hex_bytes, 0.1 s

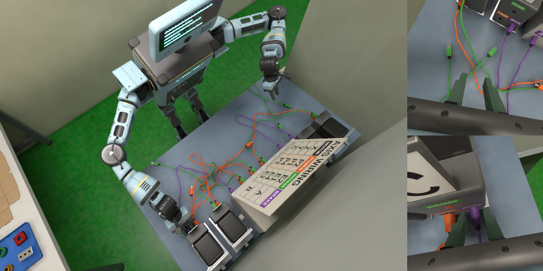R -151 1144 56, 35 84 -41, -77 0 -64, 31. L 321 1024 721, 32 92 -23, -59 0 -81, 31. Base. Camera 1198, -6 90 43, 100 7 0

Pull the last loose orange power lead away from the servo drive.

7FD7FE7D4800800800B6D8138E17F67747DE958B78800800800
